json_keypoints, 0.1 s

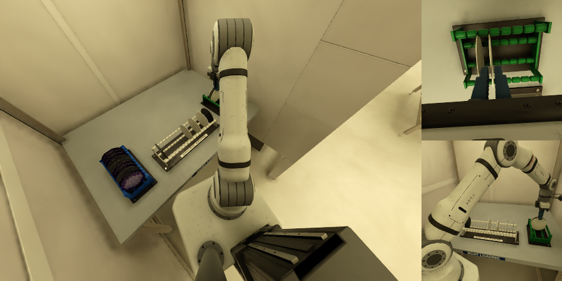R 627 -259 133, 0 0 -100, -94 -34 0, 9. Camera -14 117 682, 48 -25 -84, -46 -89 0
{"arm": {"points": [627.4, -259.1, 252.9, 640.7, -253.8, 132.9, 613.6, -263.5, 132.9]}}

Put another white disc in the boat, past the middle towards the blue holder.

{"arm": {"points": [627.6, -258.5, 239.8, 641.5, -253.3, 119.8, 613.9, -263.3, 119.7]}}
